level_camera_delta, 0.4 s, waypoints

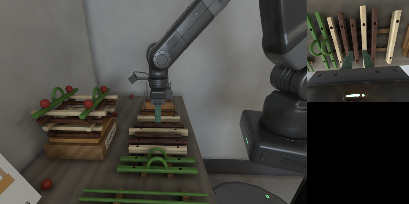R 14 283 510, 0 100 1, 5 -1 100, 27. Base. Camera 397, -1 40 92, 100 1 0

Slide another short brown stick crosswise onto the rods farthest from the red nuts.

R499525490499499500500 B500500500
